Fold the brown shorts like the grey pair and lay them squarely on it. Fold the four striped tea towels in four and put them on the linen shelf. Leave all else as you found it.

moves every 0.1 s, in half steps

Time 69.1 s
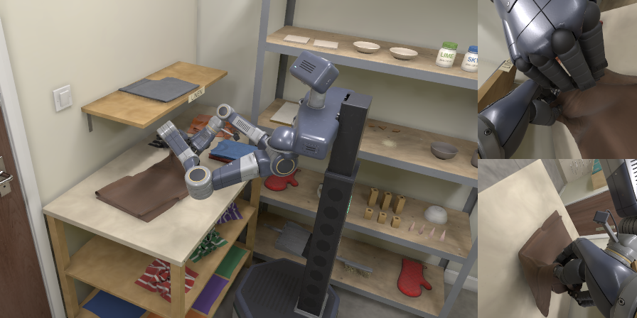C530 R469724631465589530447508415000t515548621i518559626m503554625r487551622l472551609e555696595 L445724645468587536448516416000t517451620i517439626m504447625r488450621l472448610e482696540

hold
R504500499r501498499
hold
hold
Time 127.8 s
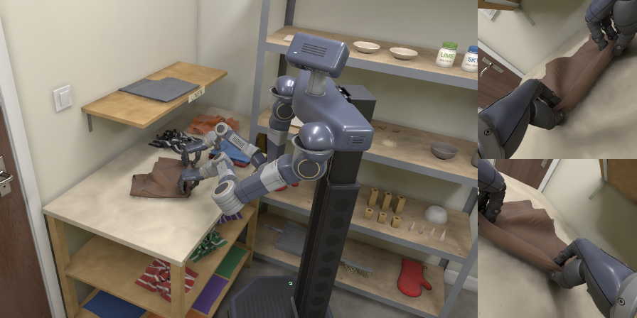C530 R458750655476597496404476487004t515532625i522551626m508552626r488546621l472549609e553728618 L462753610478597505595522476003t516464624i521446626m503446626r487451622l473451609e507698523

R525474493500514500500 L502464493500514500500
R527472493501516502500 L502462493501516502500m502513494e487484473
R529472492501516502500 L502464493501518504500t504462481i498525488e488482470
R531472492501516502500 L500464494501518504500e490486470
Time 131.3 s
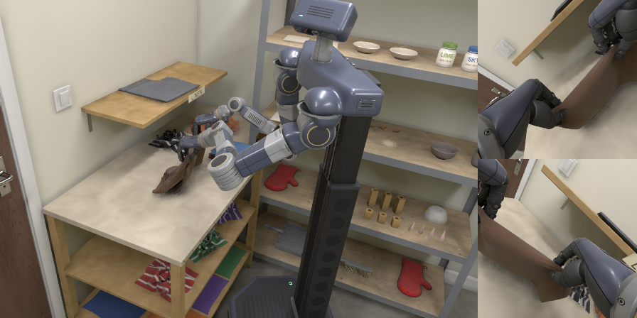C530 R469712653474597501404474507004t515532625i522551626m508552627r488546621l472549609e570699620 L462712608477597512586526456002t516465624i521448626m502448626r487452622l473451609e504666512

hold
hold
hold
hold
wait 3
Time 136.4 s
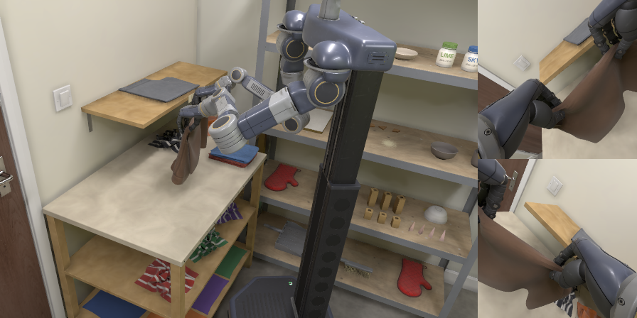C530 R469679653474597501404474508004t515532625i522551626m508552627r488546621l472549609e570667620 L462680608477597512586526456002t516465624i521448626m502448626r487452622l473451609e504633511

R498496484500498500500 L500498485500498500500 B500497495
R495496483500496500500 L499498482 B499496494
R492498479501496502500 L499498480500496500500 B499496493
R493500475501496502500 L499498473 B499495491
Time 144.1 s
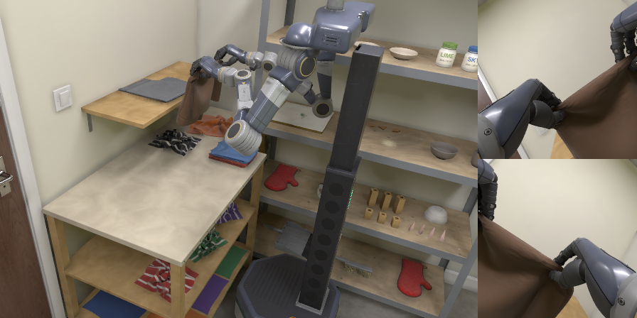C530 R485632687421557523445418517004t515533625i522551626m508552627r488546621l472549609e604668665 L467632646432557547547582467002t516464624i521447626m502448626r487452622l473451609e515648537

R501464529504506515500 L498464532509504512500e485504529
R503474520503504512500 L499472521507504511500e489502520
R505486511 L501484510e494500510
hold
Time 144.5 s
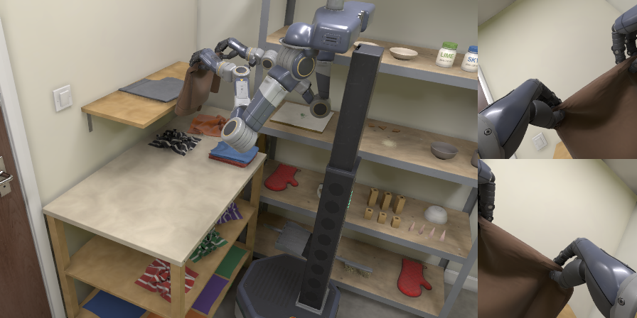C530 R485626692418550527452414517004t515533625i522551626m508552627r488546621l472549609e603668665 L466626651430550551540586470002t516464624i522447626m502448626r487452622l473451609e512649542

hold
hold
hold
R502498499
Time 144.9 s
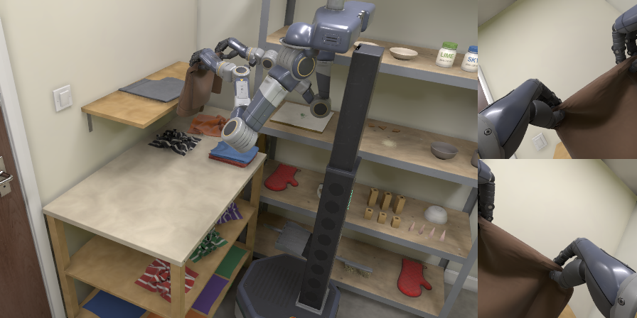C530 R485626692418550527452414517004t515533625i522551626m508552627r488546621l472549609e603668665 L466626651430550551540586470002t516464624i522447626m502448626r487452622l473451609e513649542

hold
L504498501
L504498501
hold
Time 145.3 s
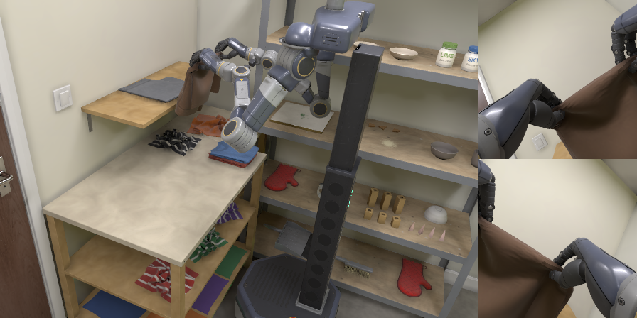C530 R485626692418550527452414517004t515533625i522551626m508552627r488546621l472549609e603668665 L466627651430550551540586470002t516464624i522447626m502448626r487452622l473451609e513649542

hold
hold
hold
hold
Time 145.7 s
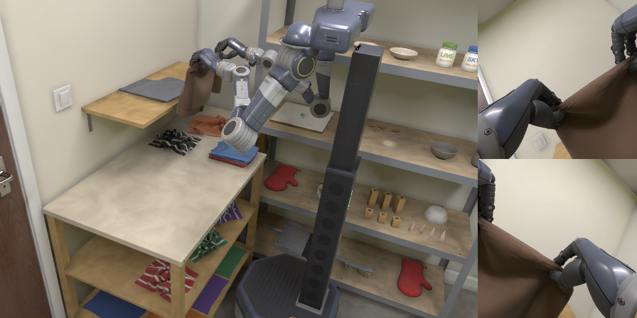C530 R485626692418550527452414517004t515533625i522551626m508552627r488546621l472549609e603668665 L466627651430550551540586470002t516464624i522447626m502448626r487452622l473451609e513649542

hold
hold
hold
hold
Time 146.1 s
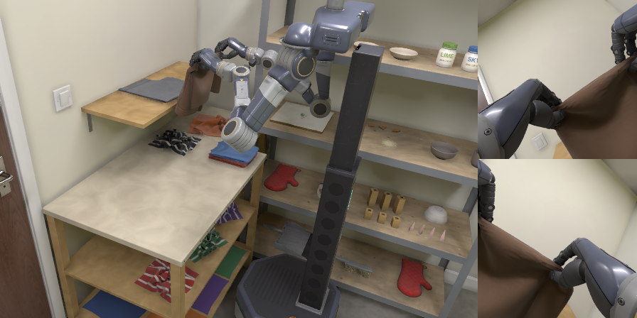C530 R485626692418550527452414517004t515533625i522551626m508552627r488546621l472549609e603668665 L466627651430550551540586470002t516464624i522447626m502448626r487452622l473451609e513649542

hold
hold
hold
hold
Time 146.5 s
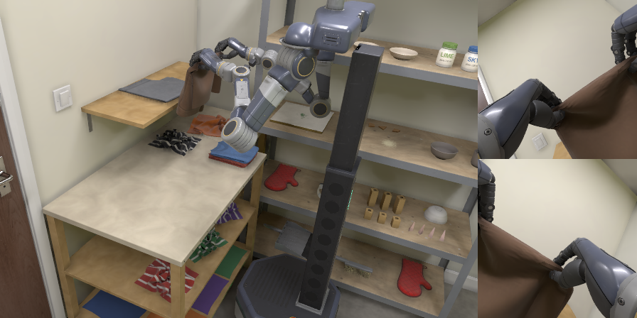C530 R485626692418550527452414517004t515533625i522551626m508552627r488546621l472549609e603668665 L466627651430550551540586470002t516464624i522447626m502448626r487452622l473451609e513649542

hold
hold
hold
hold
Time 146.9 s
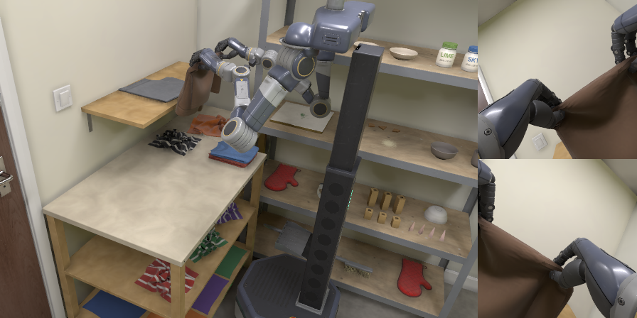C530 R485626692418550527452414517004t515533625i522551626m508552627r488546621l472549609e603668665 L466627651430550551540586470002t516464624i522447626m502448626r487452622l473451609e513649542

hold
hold
hold
hold
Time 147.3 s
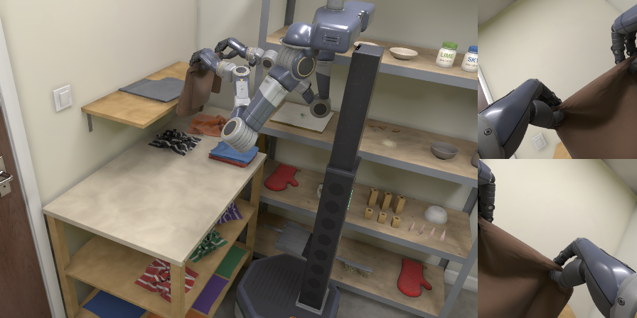C530 R485626692418550527452414517004t515533625i522551626m508552627r488546621l472549609e603668665 L466627651430550551540586470002t516464624i522447626m502448626r487452622l473451609e513649542

hold
hold
hold
hold
hold
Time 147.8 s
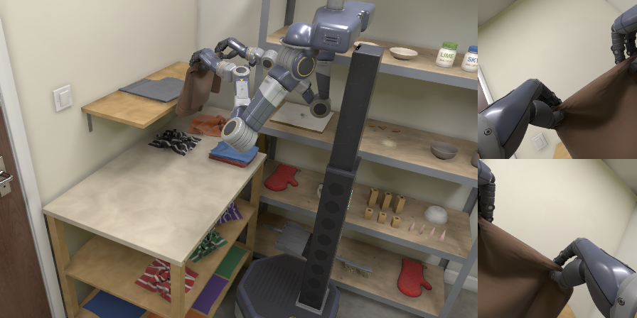C530 R485626692418550527452414517004t515533625i522551626m508552627r488546621l472549609e603668665 L466627651430550551540586470002t516464624i522447626m502448626r487452622l473451609e513649542

hold
hold
hold
hold
hold
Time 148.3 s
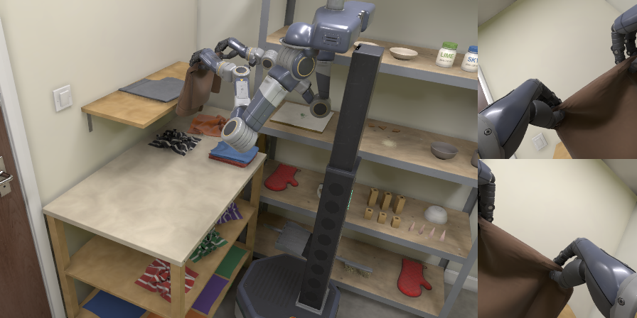C530 R485626692418550527452414517004t515533625i522551626m508552627r488546621l472549609e603668665 L466627651430550551540586470002t516464624i522447626m502448626r487452622l473451609e513649542

hold
R496504485499500496500 L498504484497498497500
R488510468497498488500 L490510470494498491500
R479514452495498483500 L481514451490498486500
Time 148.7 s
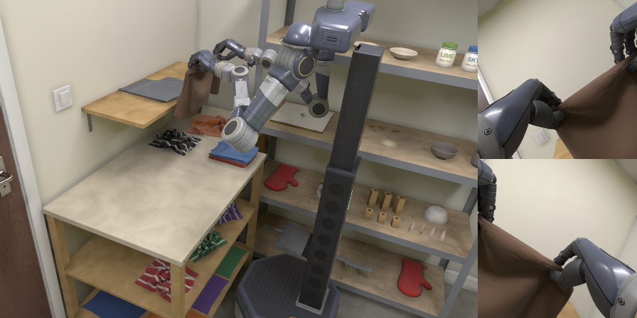C530 R483628688421556525447417518004t515533625i522551626m508552627r488546621l472549609e601668665 L464628647432555549544583467002t516464624i522447626m502448626r487452622l473451609e513647539

R472518441494496479500 L476518440487498481500e492454444
R469520438491496475500 L475520436486496479500e487444441
R468520440491496475500 L476520438486496479500
R468518442493496475500 L474518441484498479500
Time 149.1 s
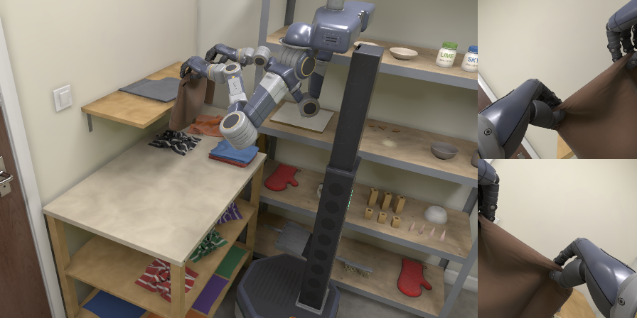C530 R475634674432571520433429521004t515533625i522551626m508552627r488546621l472549609e589668664 L458634633441570540558571460002t516464624i522447626m502448626r487452622l473451609e511637526

R469516446493496475500 L475516444484500477500
R468516450493498475500 L474516447484502477500
R466516451493498475500 L470516450484502479500
R465514451491496475500 L467514453484500479500e485404467
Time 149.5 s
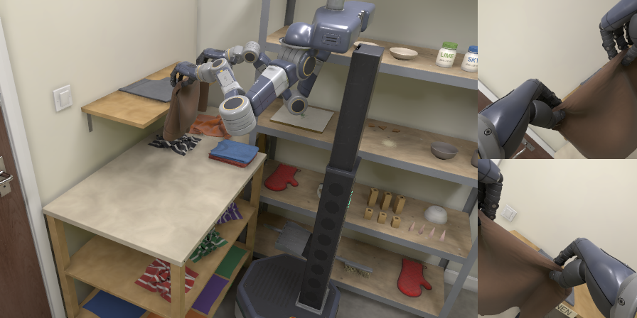C530 R468638663447583515420445523004t515533625i522551626m508552627r488546621l472549609e574664661 L452639621454583531568555452002t516464624i522448626m502448626r487452622l473451609e510620516

R466512455491496475500 L468514457486500479500
R472510466494498479500 L474510465489500482500
R482506478496498486500 L486506477490502486500
R493500489496498493500 L495500489
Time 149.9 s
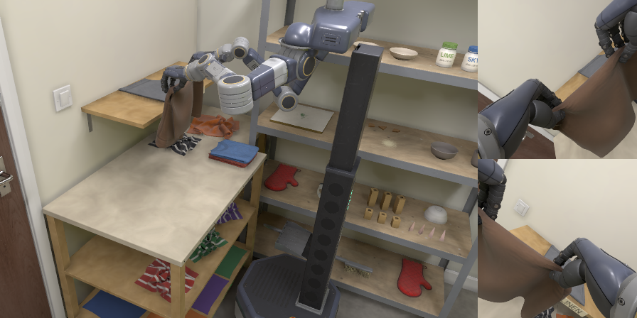C530 R462641655459591510412458523004t515533625i522551626m508552627r488546621l472549609e563659657 L446641613465591524573543447002t516464624i522448626m502448626r487452622l473451609e508602512

hold
hold
hold
hold
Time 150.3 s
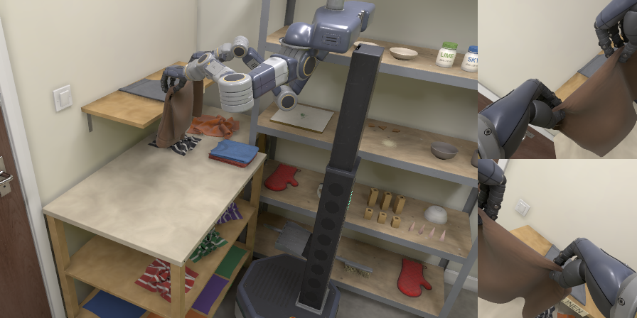C530 R462641655459591509412458523004t515533625i522551626m508552627r488546621l472549609e562659657 L446641613465591524573543447002t516464624i522448626m502448626r487452622l473451609e507601512

hold
R503500503
R505500505 L505498503
hold
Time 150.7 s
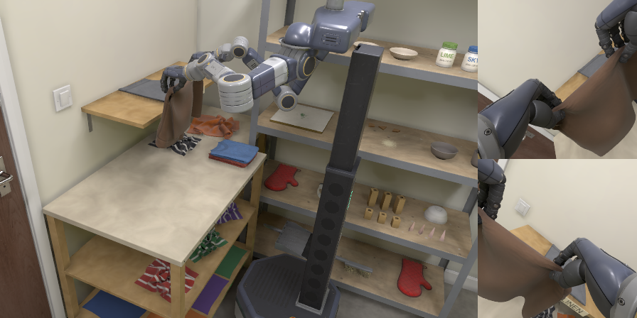C530 R462641656459591509412458523004t515533625i522551626m508552627r488546621l472549609e562659657 L446641613465591524573543447002t516464624i522448626m502448626r487452622l473451609e507601512

R505498503
hold
hold
R504500501 L502500501
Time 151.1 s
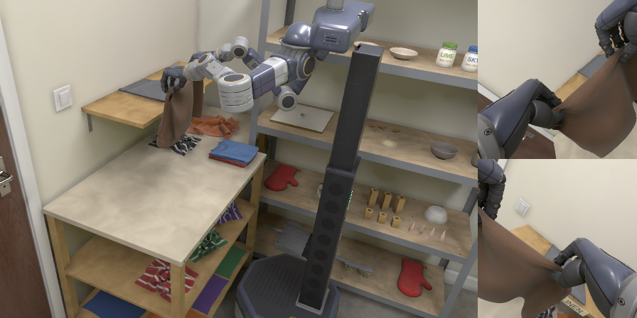C530 R462641656459591509412458523004t515533625i522551626m508552627r488546621l472549609e562659657 L446641613465590524573543447002t516464624i522448626m502448626r487452622l473451609e507601512

R504508501e498508494 L502508501e497506503
R502518501e498520492 L504518501e497516503
R502528501e495530497 L504528501e498528501
R504536501e498538501 L504538501e499540502
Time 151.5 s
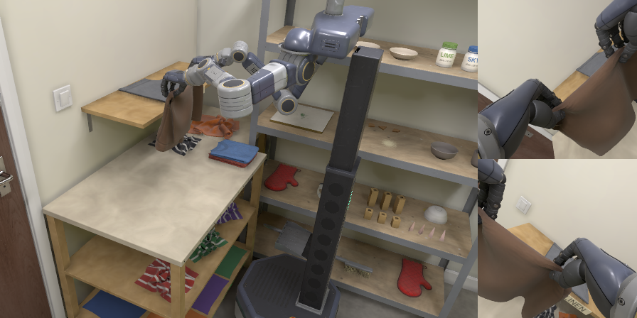C530 R462647656459591509412458523004t515533625i522551626m508552627r488546621l472549609e562663656 L446647614465591524573543447002t516464624i522448626m502448626r487452622l473451609e507605512

R504548501e502544501 L504548501e499550502
R504550501e504544501 L504550501e499550502
R504542501e500540500 L504542501e499544502
R504536501e498538501 L504536501e499538502
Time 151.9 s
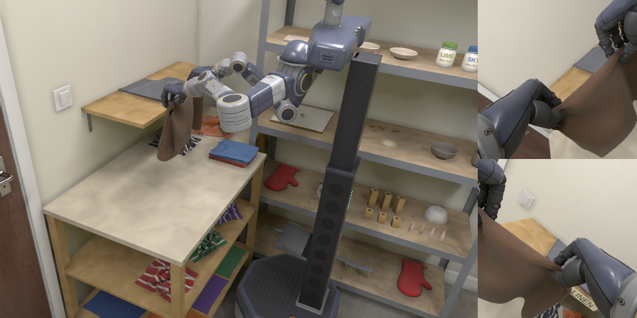C530 R462657656459591509412458523004t515533625i522551626m508552627r488546621l472549609e563673656 L446657614465590524574543447002t516464624i522448626m502448626r487452622l473451609e507616512

R504536501e498538501 L504536501e497538503
R502536501e496538499 L502536501e497536503
R502538501e496540499 L502538501e497538503
R504540501e498540501 L504538501e498540501
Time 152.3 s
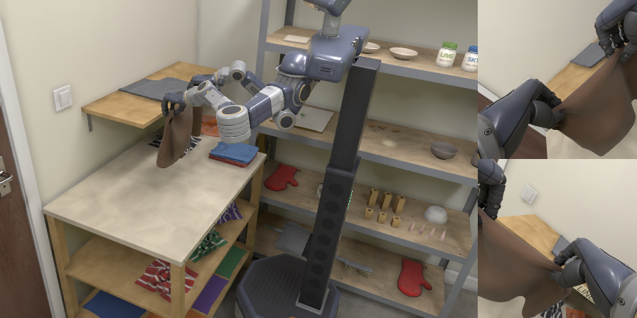C530 R462666656459591509412458523004t515533625i522551626m508552627r488546621l472549609e563682656 L446666614465591524574543447002t516464624i522448626m502448626r487452622l473451609e507625512

R504540501e498540501 L504538501e498540501
R504538501e498540499 L504538501e499540502
R504536501e496540499 L504538501e497540503
R502538501e496540501 L504538501e497540503
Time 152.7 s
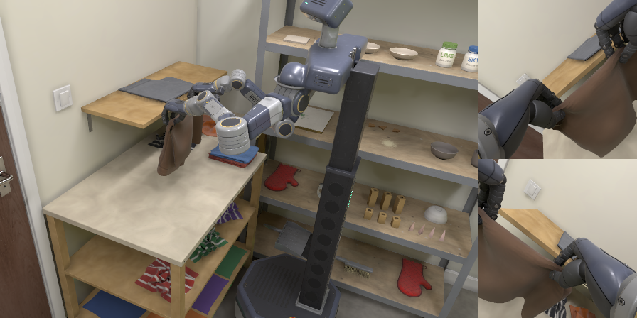C530 R462675656459591509412458523004t515533625i522551626m508552627r488546621l472549609e563691656 L446676614465591524574543447002t516464624i522448626m502448626r487452622l473451609e507634512

R502540501e498540501 L502538501e497540503
R502540501e500540500 L502540501e499540502
R505536503e498538499 L504538501e498538501
R505534503e496538499 L504534499e498536501
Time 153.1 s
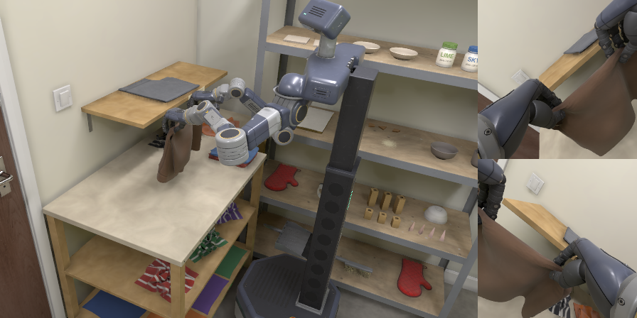C530 R462685656459591509412458523004t515533625i522551626m508552627r488546621l472549609e563700656 L446685614465591524573543447002t516464624i522448626m502448626r487452622l473451609e507643512

R504530501e493536498 L504528499e496530501
R502520501e491530498 L502520501e496520501
R502508501e494514500 L502508501e497510503
hold
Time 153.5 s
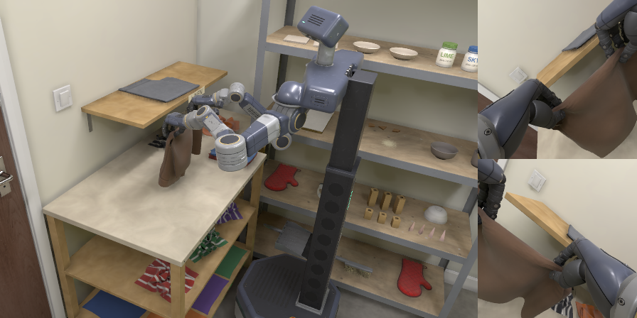C530 R462688656459591509412458523004t515533625i522551626m508552627r488546621l472549609e562707656 L446688614465591524573543447002t516464624i522448626m502448626r487452622l473451609e507648512

R504498501 L504498501
hold
hold
R502502501 L502502501
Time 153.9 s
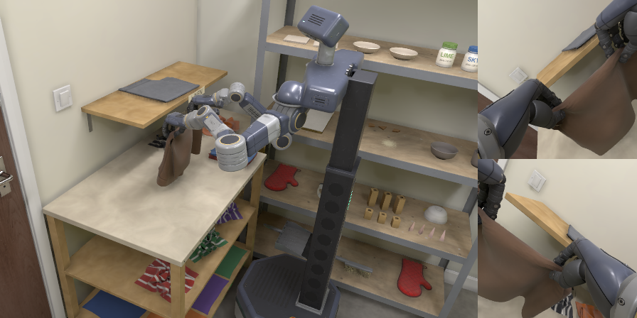C530 R462688656459591509412458523004t515533625i522551626m508552627r488546621l472549609e562706656 L446689614465590524573543447002t516464624i522448626m502448626r487452622l473451609e507648512

R504512501 L502512501
R504524501 L504524501499500498500
R506538498499500498500 L506536500
R508548498 L508548498498500499500
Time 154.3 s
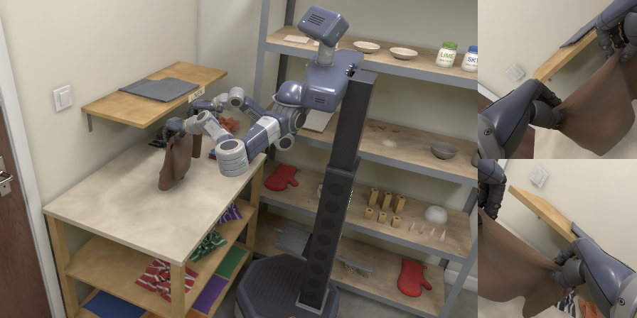C530 R462695656460591509412459523004t515533625i522551626m508552627r488546621l472549609e565708657 L447695613466591524574542447002t516464624i522448626m502448626r487452622l473451609e508653512

R510550497499500498500 L510550497
R514548496499500498500 L514548496498500499500e509534504
R519546493499500496500 L519544495497500497500e512526499
R527544491499500496500 L525542491497500497500e517526495
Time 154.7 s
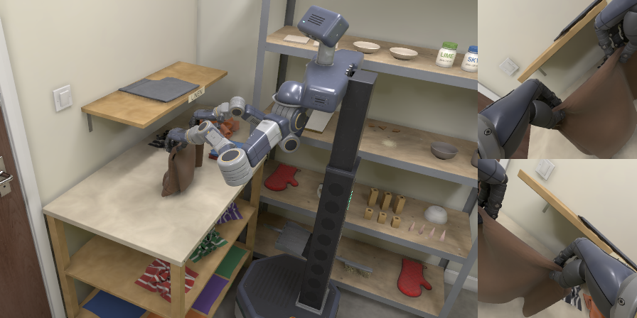C530 R465706654462592509411461523004t515533625i522551626m508552627r488546621l472549609e572711658 L450706612468592522575539446002t516464624i522448626m502448626r487452622l473451609e511661512

R532540489499500496500 L532542489497500497500e523528494
R536538488499500496500 L538540486497500497500e529526490
R540538485499500496500 L540538485497500497500e532528489
R542540485498500494500 L542540485497500497500e535528491
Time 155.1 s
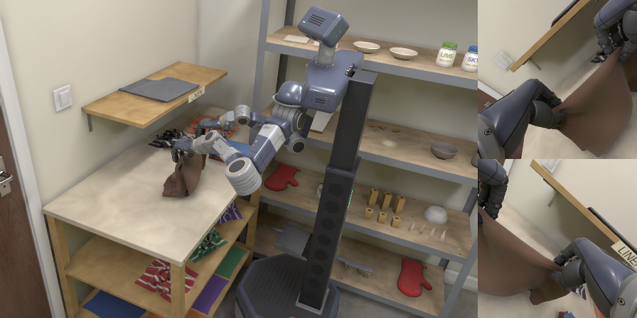C530 R473715651465593508410464523004t515533625i522551626m508552627r488546621l472549609e580714660 L457716609470593521576536446002t516464624i522448626m502448626r487452622l473451609e517668510

R540540485 L540540485497500497500e535524491
R538540486499500496500 L538538486497500495500e533520493
R536540486498500494500 L536540488e530518494
R534540487498500494500 L534540489497500497500e530516494
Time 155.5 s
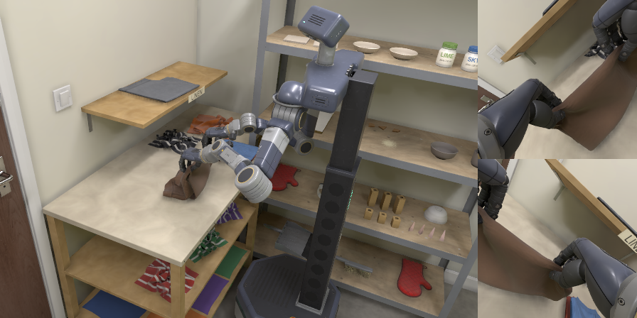C530 R481725648468595508408468524004t515533625i522551626m508552627r488546621l472549609e589715663 L465725606473594519577533445002t516464624i522448626m502448626r487452622l473451609e525673508

R534540487498500494500 L534540487497500495500
R536540486498500494500 L534540487497502495500
R536540488498500494500 L536540488497502495500
R534540487498500494500 L536538488497502495500
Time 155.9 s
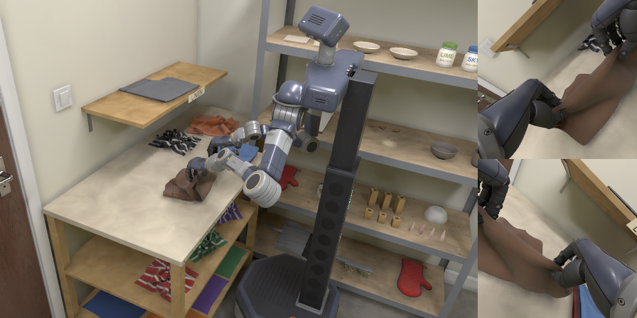C530 R488734645472596507407472524004t515533625i522551626m508552627r488546621l472549609e595715665 L473734603477596517577529444002t516464624i522448626m502448626r487453621l473451609e533676507

R534540487 L536540486497500495500
R536540486499500496500 L533540485497500497500
R536538486497500495500 L536538486497500497500
R538538486497500495500 L536538486497500497500e521502494
